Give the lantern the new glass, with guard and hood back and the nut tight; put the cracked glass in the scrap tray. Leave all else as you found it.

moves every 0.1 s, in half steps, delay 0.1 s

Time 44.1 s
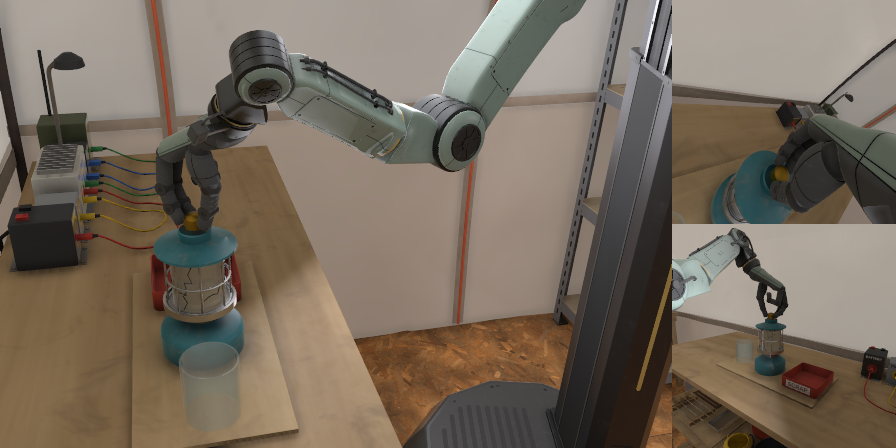C527 R453611473501600500417500555020t520536649i531575649m508575650r487549572e544589501

R499498502499418502500t500510497i499496499r500501497
R500498500500418500500m500495498r500501497
R500496500498420499500r500501498
R499496502498422499500r500502499
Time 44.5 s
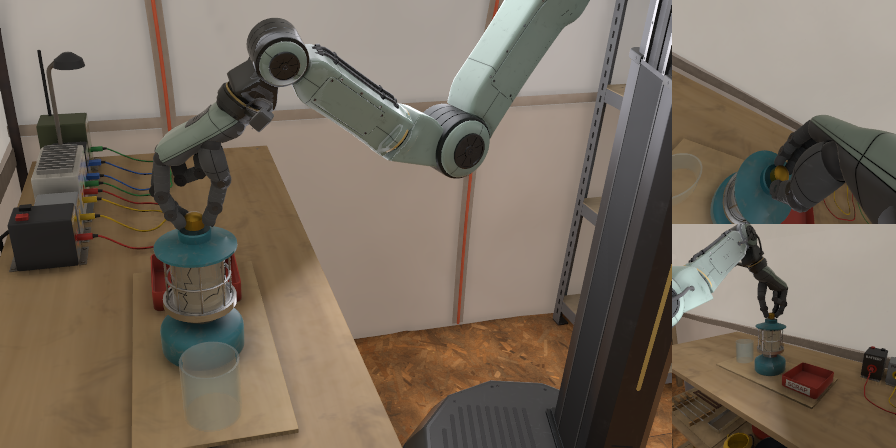C527 R453611473501600501400501495019t520536648i530575650m508575650r486550568e549596511

R500496500498420501500
R500494500498420499500
R498494499498422499500
R498496499496420499500t498509498
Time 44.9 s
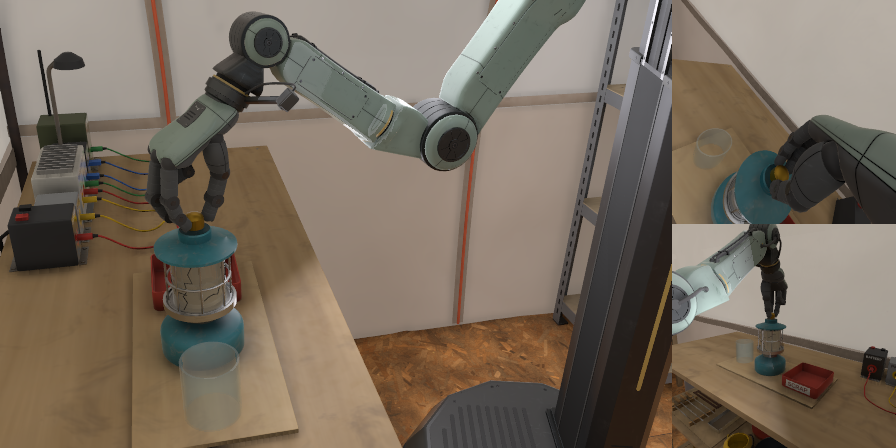C527 R453611473500600501421501439020t520536648i530575650m508575650r486552568e546596519

R500494500496420499500
R500494500498420499500
R498496499499418498500
R498496499499420498500
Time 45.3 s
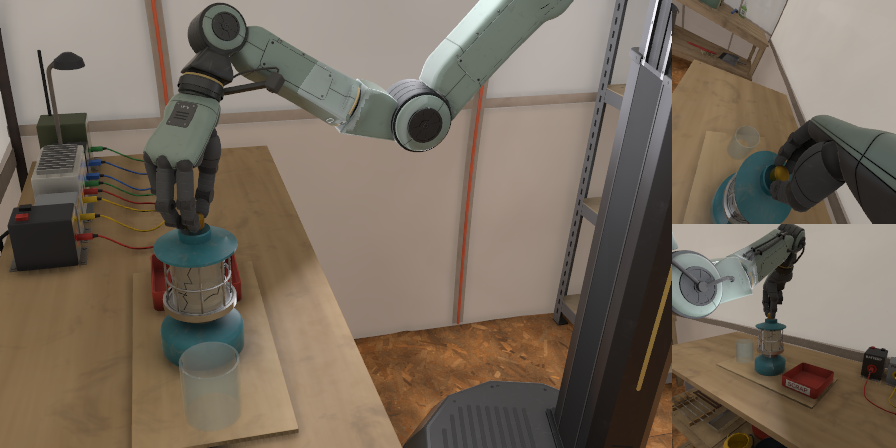C527 R453611473499600501471500404020t519536649i530575650m508575650r486552568e536589522

R500494500499422498500
R501494498498428499500t499506499i500498500m500497499
R501494498500440500500t500501500i500499500m500499500
R501494498501470498500t500499500i500501500m500501500
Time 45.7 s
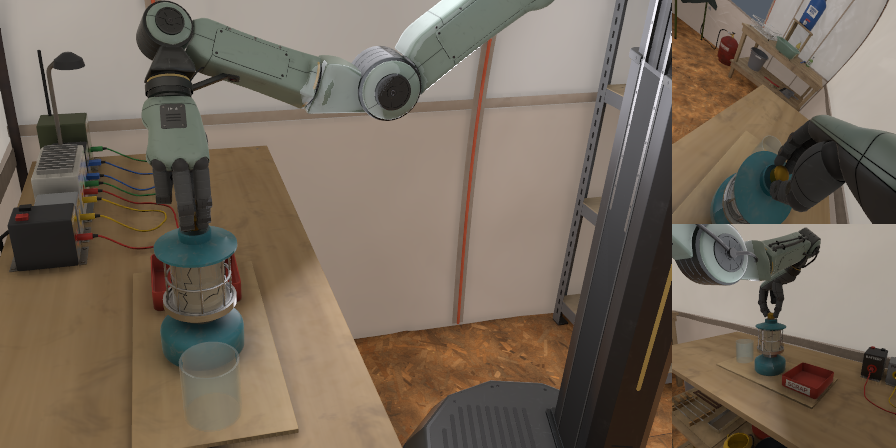C527 R453611473499600500527500404020t519535649i531575650m508575650r486552568e522576521

R501496498501518498500
R502498501500554500500t499500500i500501500m500501500
R503500503500570500500t500500499i500501500m500502500
R502500501500576500500t500497500i500504500m500504500
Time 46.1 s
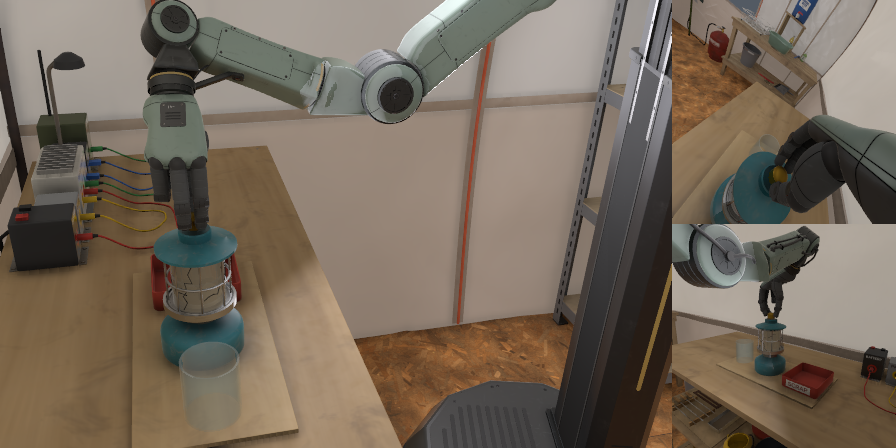C527 R453611473500600500508500400024t519533649i531577650m508576650r486552568e523577521

R500502500500580500500t500496500i500504500m500504500
R500504500500582500500t500497500m500504500r500499502
R502502499500582500500r500498506
R501500498500580500500i500501500r500499506
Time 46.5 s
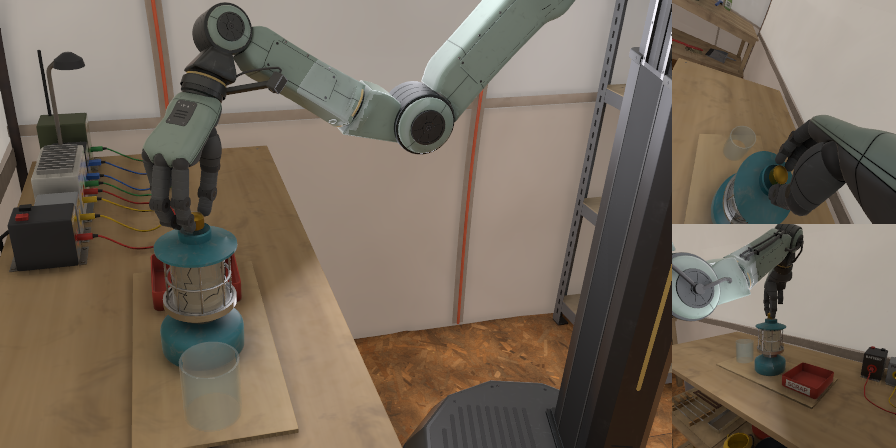C527 R453611473500600500448500415032t519530649i531581650m508581650r487551569e537590522

R500502500500578500500r500499506
R500504500502580501500r500499505
R501502498502580501500r500498505
R501502498502578501500
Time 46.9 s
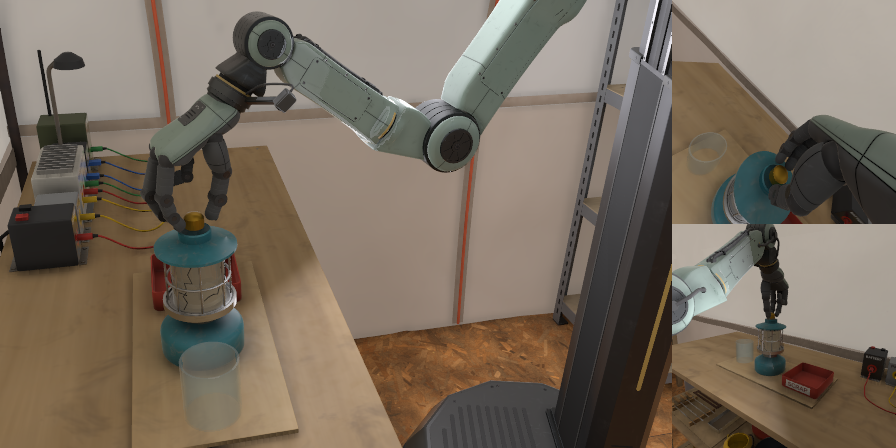C527 R453611473500600499408500461032t519530649i531581650m508582650r487549577e547597518

R501502498502578501500
R501502498502580499500
R501500498502582499500m500499500
R501500498502582499500t500504500i500496500m500496500
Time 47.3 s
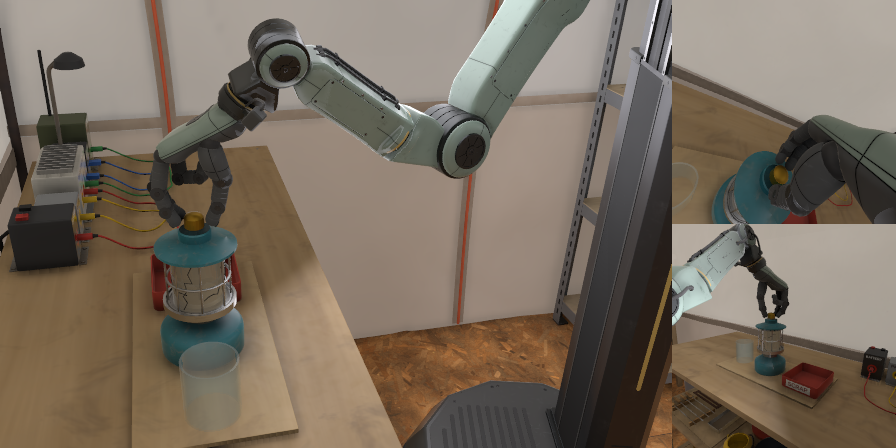C527 R453611473500600498402500521032t519530649i531581650m508582650r487548579e549596511

R501500498502584499500t500507500i500495500m500495500
R501500498504580499500t500507500i500495500m500495500
R501500498504564499500i500495500m500495500
R500500500502534499500t501499500i500495500m500495500
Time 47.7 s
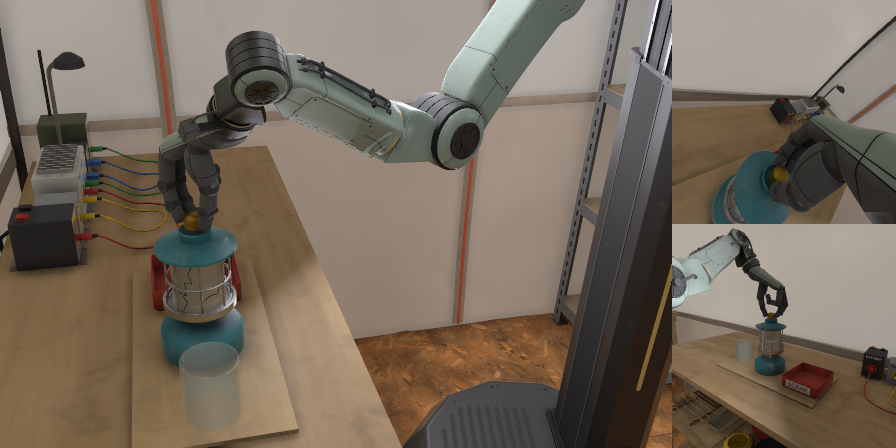C527 R453611473499600499432500574022t518535649i531576650m508576650r487548579e544588500

R500500500501480496500t501504499i500499499m500499499
R500500500501436498500t502509498i499498499m499498498r500500497
R500500500500420500500t501511497i499498499r500500496
R500498500500418500500i499497499m500497499
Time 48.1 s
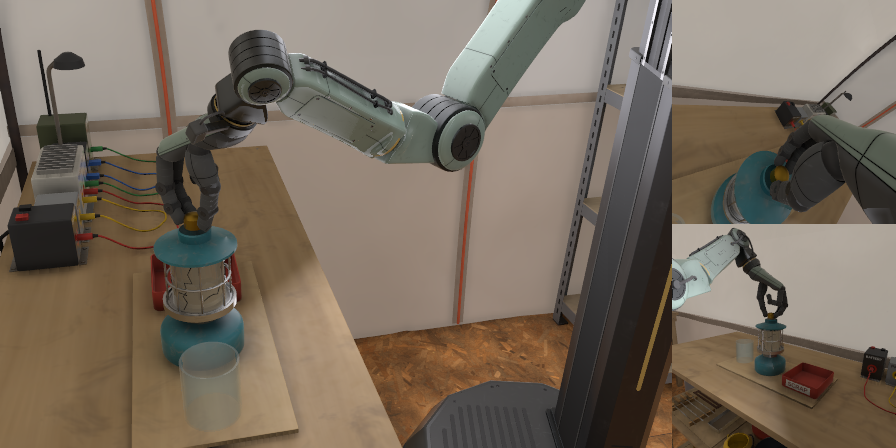C527 R453611473500600500417500556020t520536649i531575650m508575649r487548578e544589501

R499498502500418500500i499496499r500500497
R498496501498418499500r500500497
R500496500498420499500r500500497
R500498500498420499500t500508498r500501497
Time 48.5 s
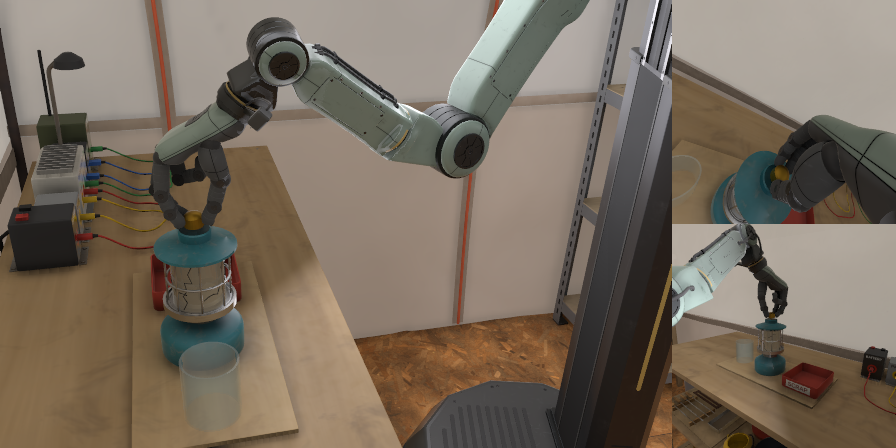C527 R453611473501600501400501497019t519537648i530575650m508575650r487548573e549596511

R500500500498420499500
R498498501498420499500r500501497
R498498501498422499500
R500498500498422499500t499508498m500496498r500501497
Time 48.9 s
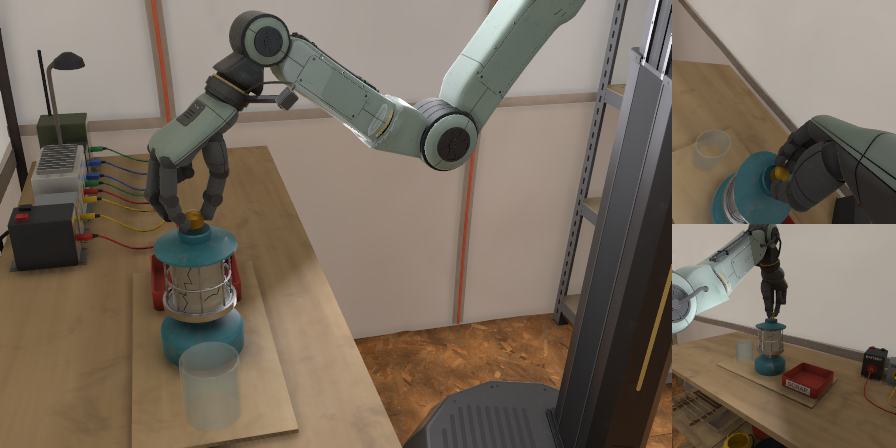C527 R453611473500600501420501440019t519537648i530575650m508575650r487550570e546596518

R500498500498420499500
R500500500499418498500
R500500500499418498500r500501499
R498498501499420498500
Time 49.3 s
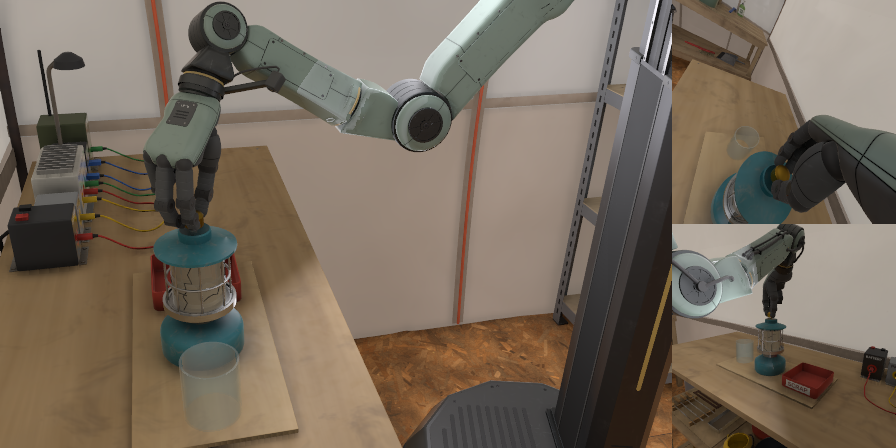C527 R453611473499600501469500405019t518537648i530575650m508575649r487551568e536589522

R500496500499422498500
R500496500499428498500
R500498500500440500500
R500498500500456500500
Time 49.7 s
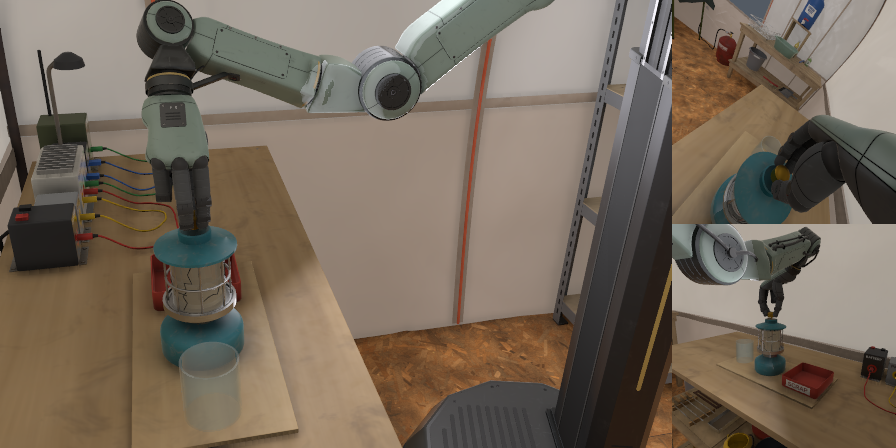C527 R453611473500600500526500403019t518537648i530575650m508575649r486551567e522576521

R502498501501478498500
hold
R500498500500500500500
hold
R500494500
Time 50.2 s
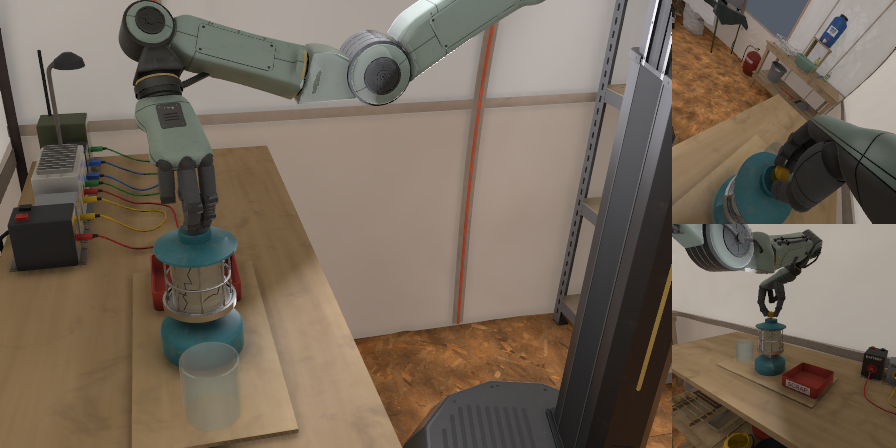C527 R453611473500600500540500408019t518537648i530575650m508575649r486551567e518569519

R500478500500504500500
R502462501500510500500
R510456503500520500500
R519462505500528500500
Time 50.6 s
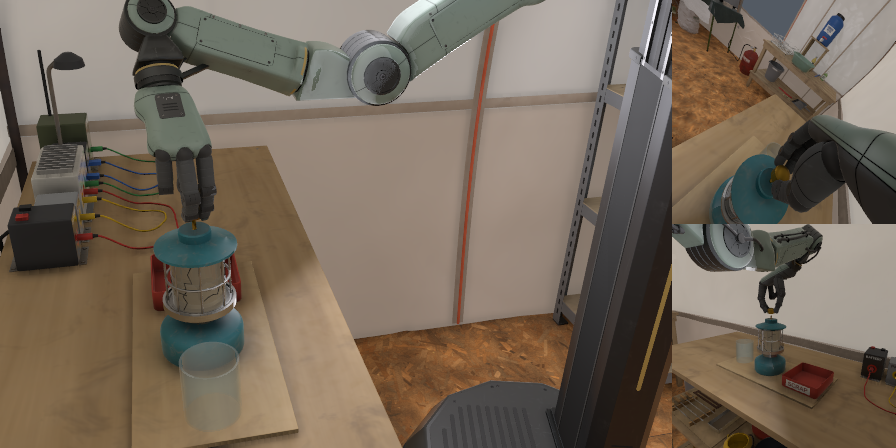C527 R453606473500600500537500407019t518537648i530575650m508575649r486551567e518570519

R530478506500532500500
R541496509501532498500
R555512510501532498500
R565522513500532500500
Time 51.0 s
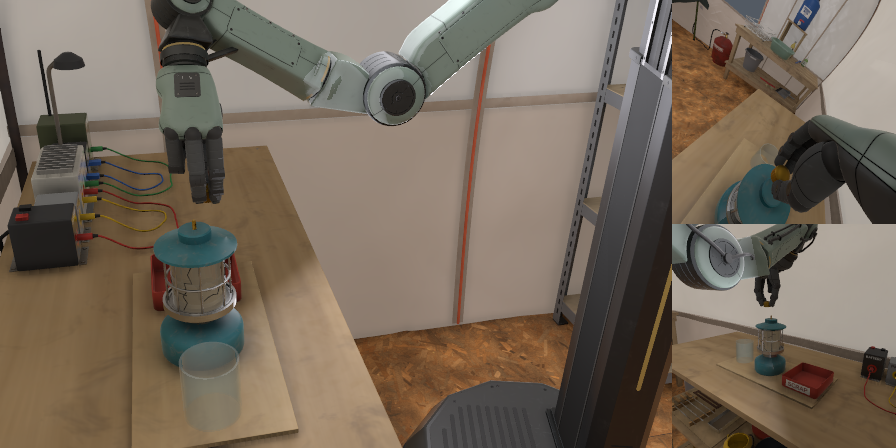C527 R459601474500600500514500401019t518537648i530575650m508575649r486551567e526580521

R569528514500534500500
R569530514501534498500
R565536513501534498500
R559540511500536500500
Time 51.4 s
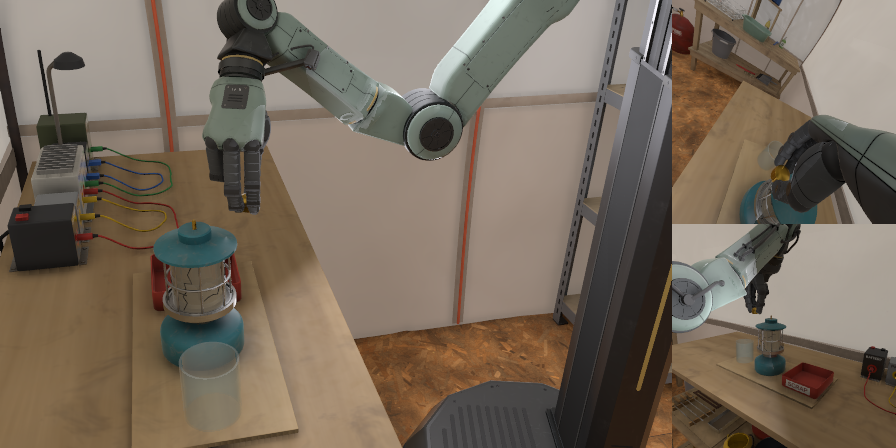C527 R474607477500600500488500401019t518537648i530575650m508575649r486551567e543596525

R553544510500536500500
R546546508501534498500
R539552508501534498500
R531558506500534500500
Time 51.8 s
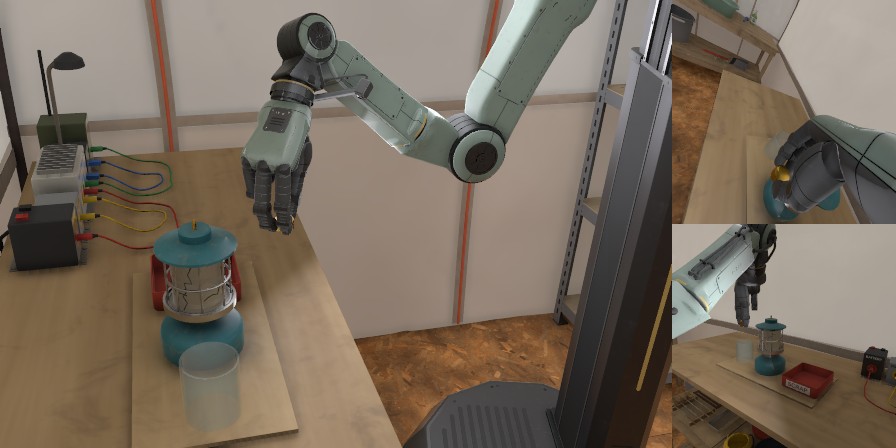C527 R486616479500600500461500408019t518537648i530575650m508575649r486551567e563606528

R524562504500534500500
R518566503500536500500
R510572503502536501500
R506574502502534501500
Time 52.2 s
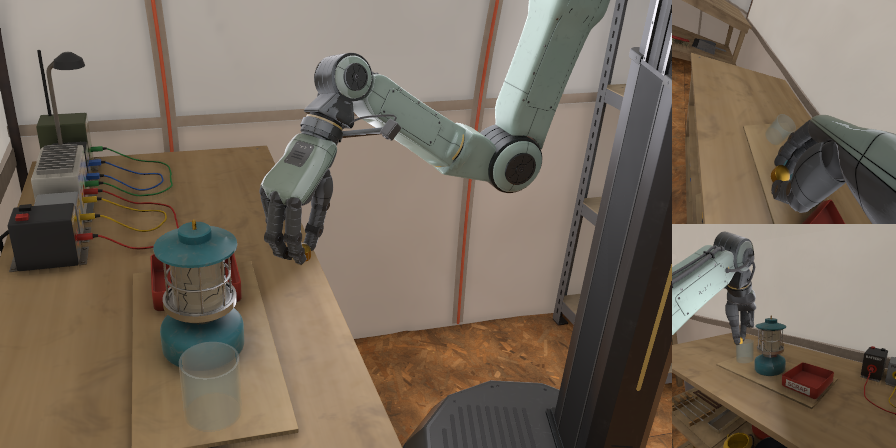C527 R492630481501600500437500423019t518537648i530575650m508575649r486551567e580612532

R502578501500536500500
R501578498499536502500
R501578498499534502500
R500574500499532502500
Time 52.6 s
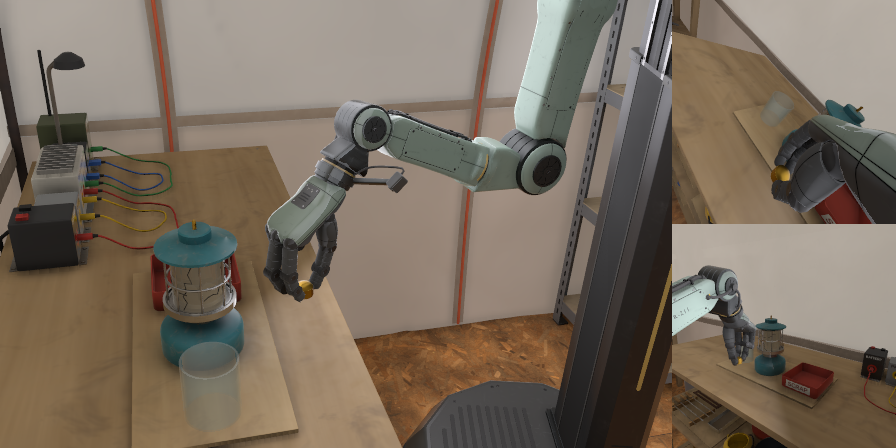C527 R493647481501600500418501443019t518537648i530575650m508575649r486551567e590613534

R500560500500524500500t501507498i500495498
R500542500500514500500
R500522500
hold
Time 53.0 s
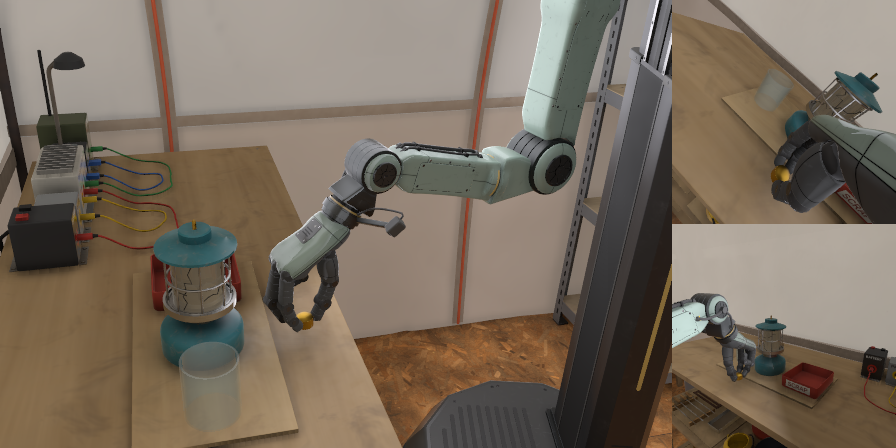C527 R493661481501600500409501459019t518537648i531574649m508575649r486551567e594614536

hold
hold
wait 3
R500514500
R500526500501500502500
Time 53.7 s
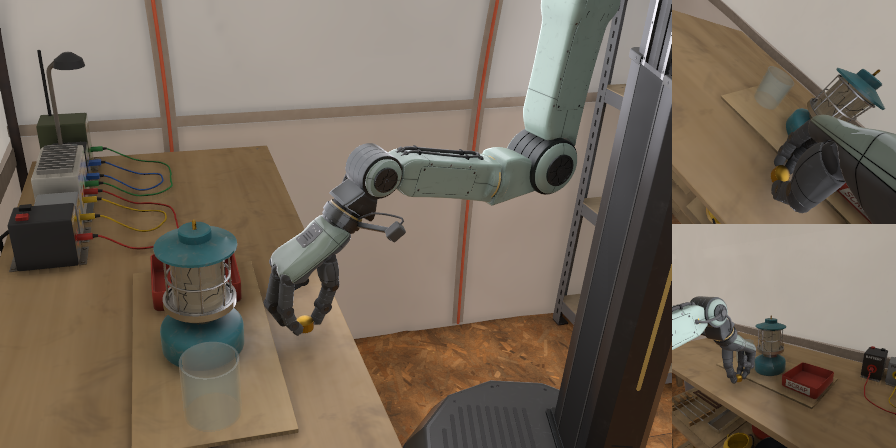C527 R493661481501600500409500459019t518537648i531574649m508575649r486551567e595614536

R500526500
R500520500t501505499i499497499m500497499
R500510500t500502500i500499500m500499500
Rt500499500i500501500m500501500
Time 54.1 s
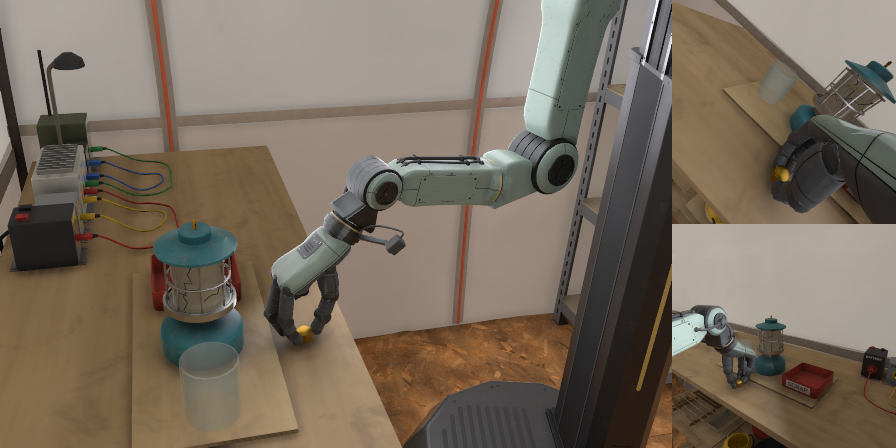C527 R493667481500600500409500459019t518537648i531574649m508575649r486551567e595614536

hold
Rt500499500i500501500m500501500
Ri500501500m500501500
Rt500497500i500503500m500503500
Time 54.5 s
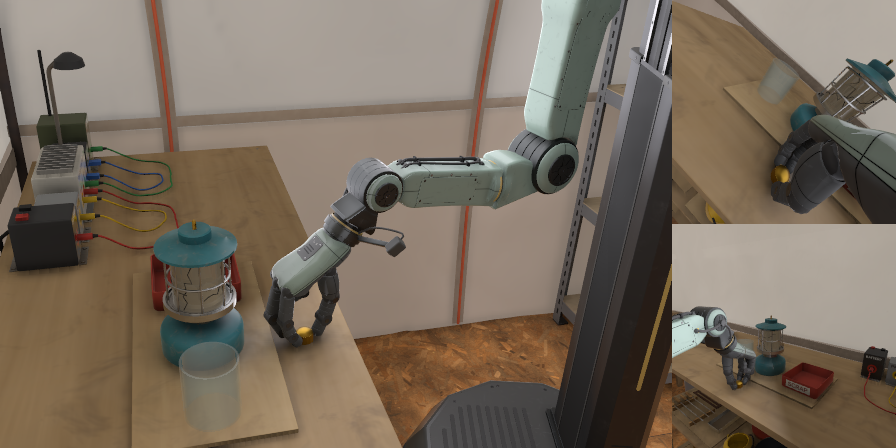C527 R493667481499600500409500459022t518535648i531576649m508576649r486551567e595614536

Rt501492500i500508500m500509500r500499504
Rt501491500m500508500r500498506
Rt501495500r500499506
Ri499502500r500499507
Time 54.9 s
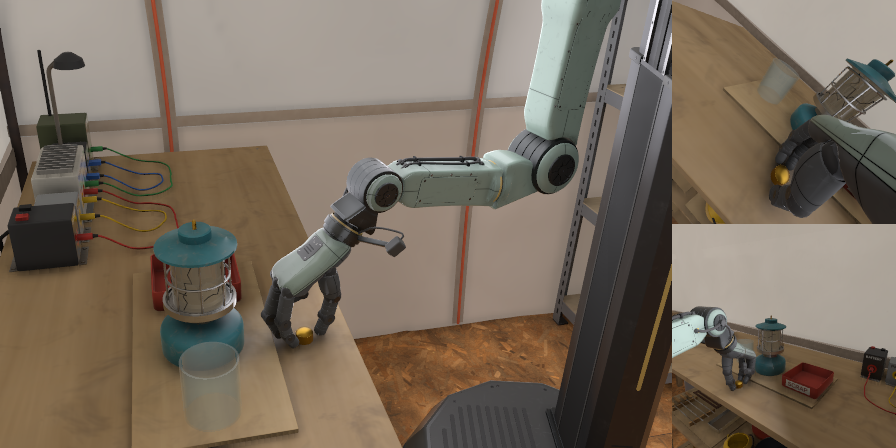C527 R493667481500600500409500459036t518528648i531583649m508584649r487550571e595614536

Rr500499506
Rr500499505
hold
hold
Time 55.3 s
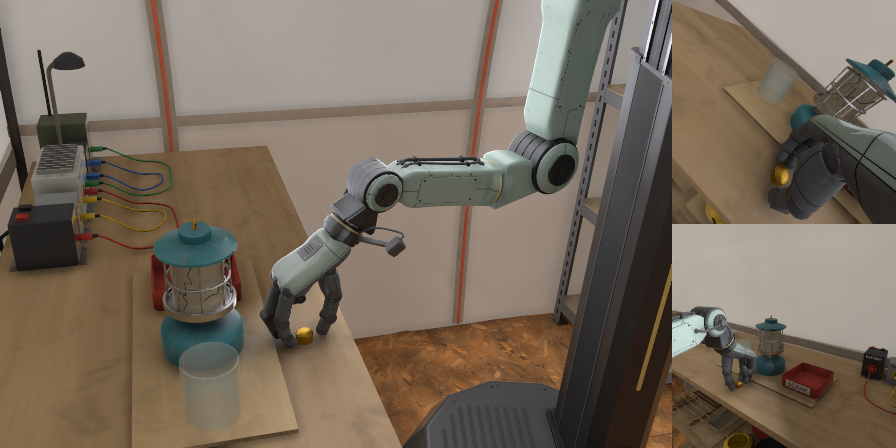C527 R493667481500600500409500459039t519527648i530585649m508585649r487549578e595614536

R500480500t501496500i500505500m500504500
R500454500t501492500i500509500m500508500
R500426500m500508500
R500408500
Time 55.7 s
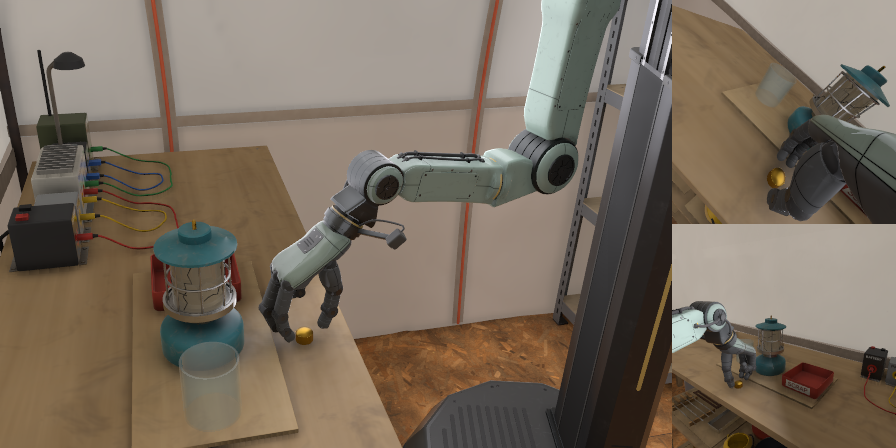C527 R493662481499600500409499459047t519523648i530590649m508590650r487548579e595614536

R500398500
R500396500501500498500
R496396499
R490396497
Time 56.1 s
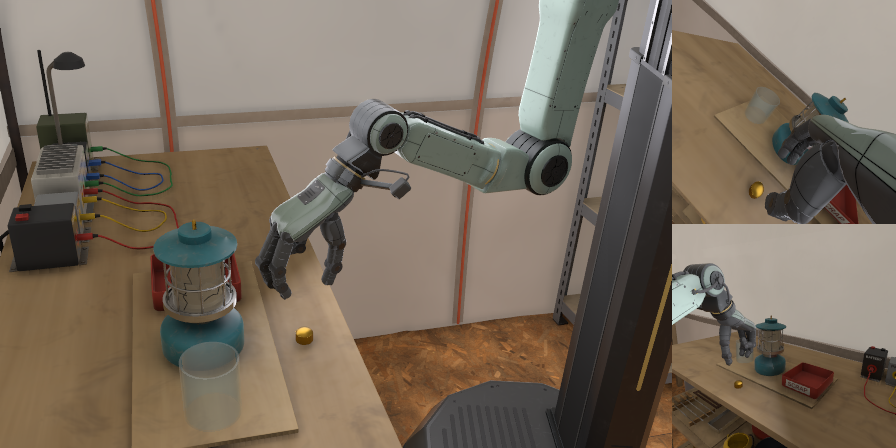C527 R493640481499600500409499459056t520519648i530594649m508594650r487548579e591613534

R479398494
R467402493
R449412491
R433426487
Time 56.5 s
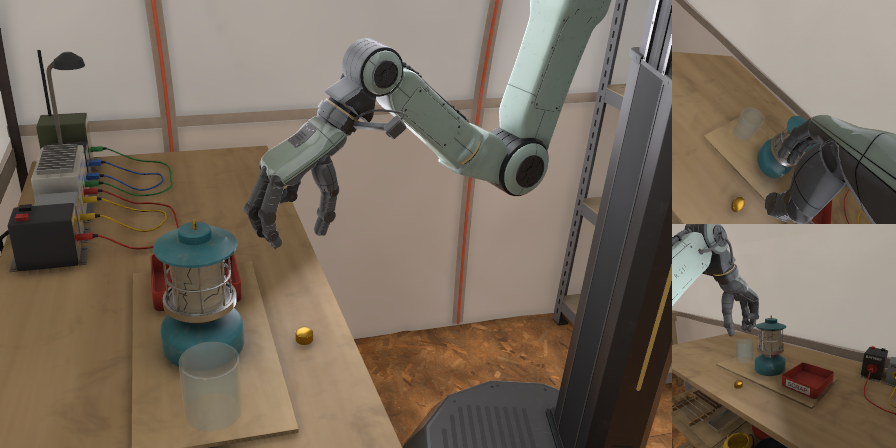C527 R488618480499600500409499459056t520519648i530594649m508594650r487548579e577611527

R417446485
R406466482
R402486481
R404500481
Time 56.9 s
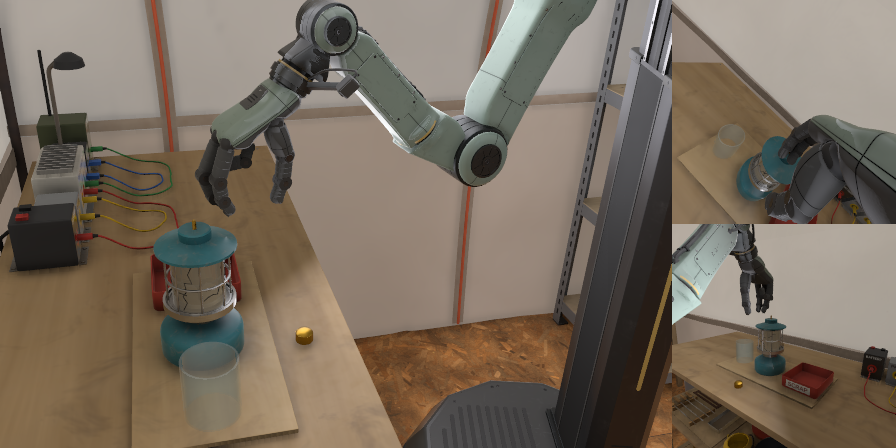C527 R471605476500600500409501459056t520519648i530594649m508594650r487548579e557602519

R424506484
R447508490
R474506495
hold
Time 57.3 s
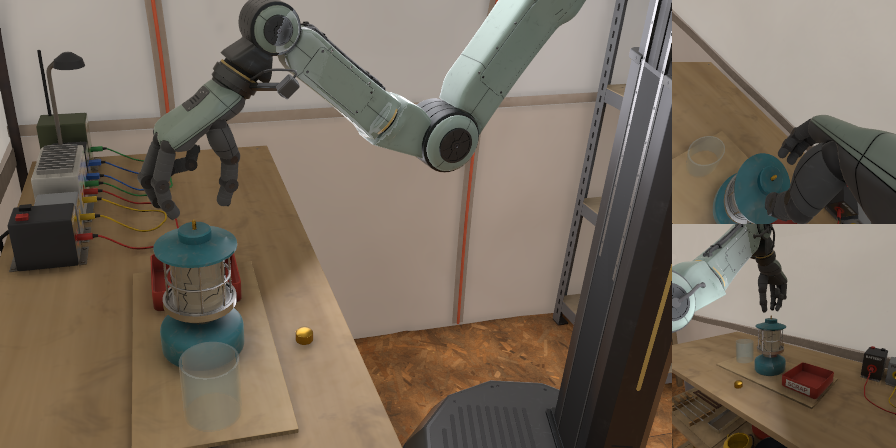C527 R453606473501600501409501459056t520519648i530594649m508594650r487548579e545595516

R502502501
hold
hold
hold
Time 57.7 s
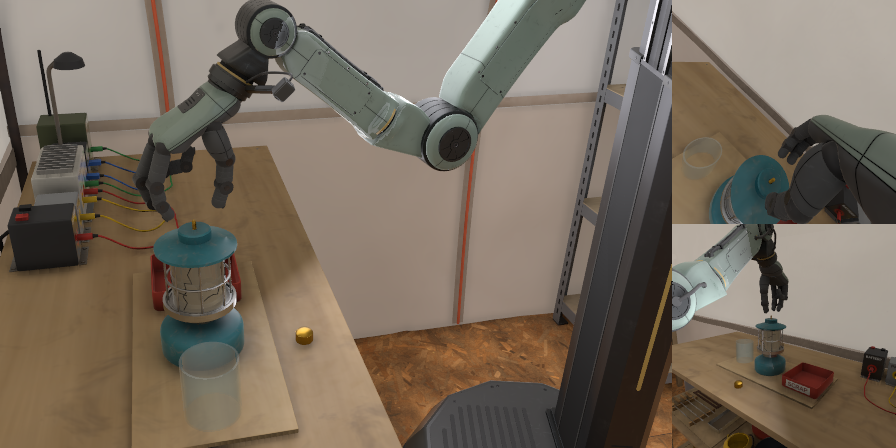C527 R453606473500600500409500459056t520519648i530594649m508594650r487548579e545595516

hold
R498520499
R498538499
R500544500
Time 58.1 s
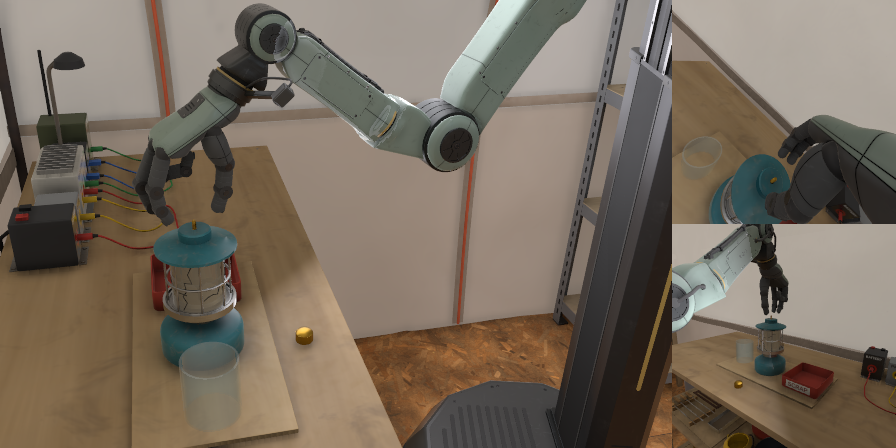C527 R452609473500600500409500459056t520519648i530594649m508594650r487548579e546596517

R500538500
R500522500
hold
hold
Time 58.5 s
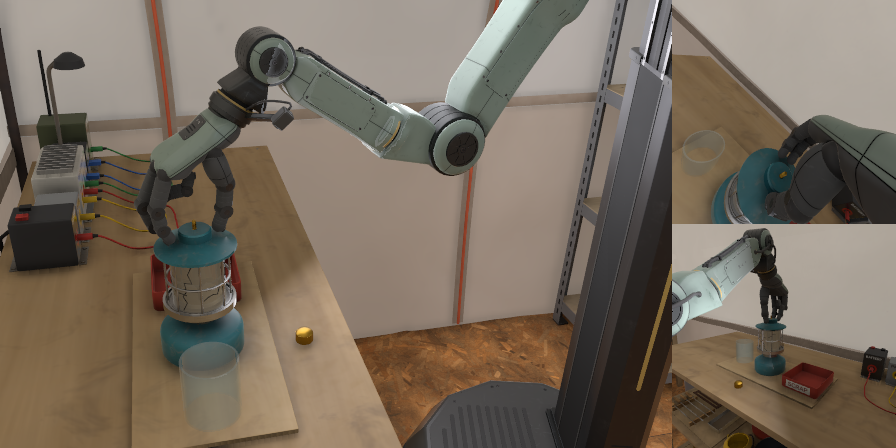C527 R452616473500600500409500459056t520519648i530594649m508594650r487548579e549598518

Rt500503500i500499500m500499500
Rt500506500i500495500m500495500
Rt500509500i500492500m500492500
Rt500510500i500490500m500490500
Rt500497500i500490500m500490500
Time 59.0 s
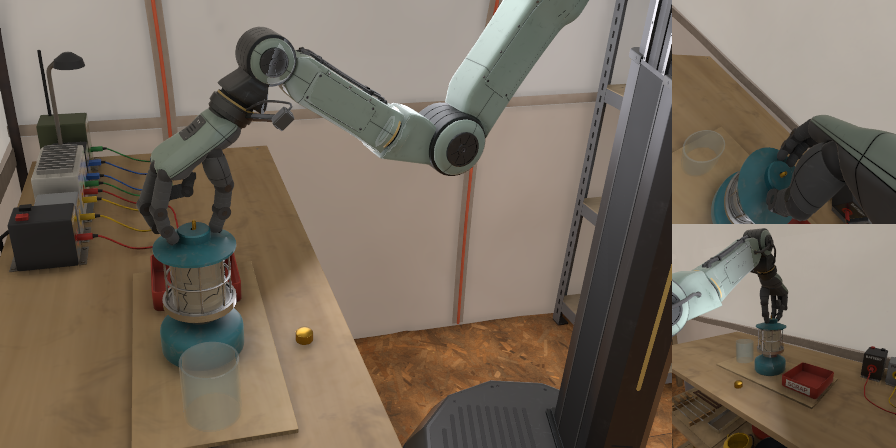C527 R452616473500600500409500459044t520525648i530587649m508588650r487548579e549598518

Rt500501500i500501500m500501500
Rt501508499i500501500m500501499r500500498
Rt501515498i500501500m500501499r500500496
Rt501512498i499497499m500496498
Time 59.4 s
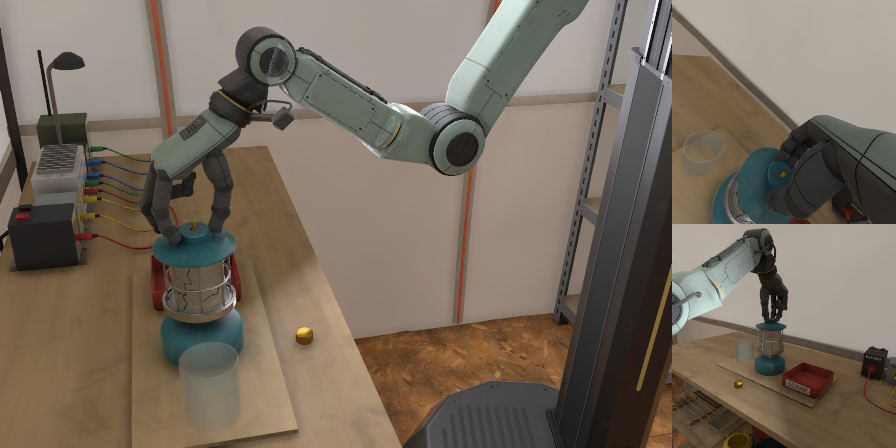C527 R452616473500600500409500459042t520525649i531586650m508586649r487549578e549598518

Rt501512498i499493499m500493499r500500496
Rr500500497
Rr500500497
Rt500513498r500501497
